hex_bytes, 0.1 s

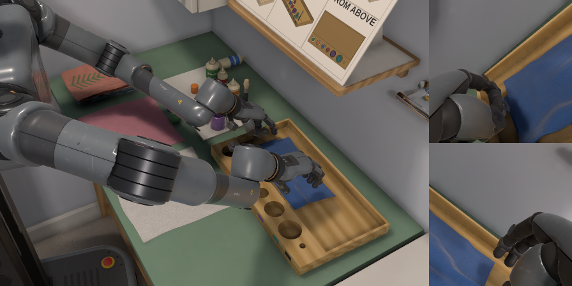R 194 896 800, 23 96 12, 86 -26 45, 44, tips 17 16 124, 26 77 125, 6 77 124, -15 77 121. L 102 948 1018, 5 100 4, -88 6 -46, 0, tips 35 -77 94, 30 -110 121, 6 -40 64, -13 -37 59. Camera 991, -1 69 72, 100 1 0

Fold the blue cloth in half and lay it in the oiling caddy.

8008008008008008008998008008008008008008008008008008008008297A27D47E87FE800FFF800800800800800800800800800800800800
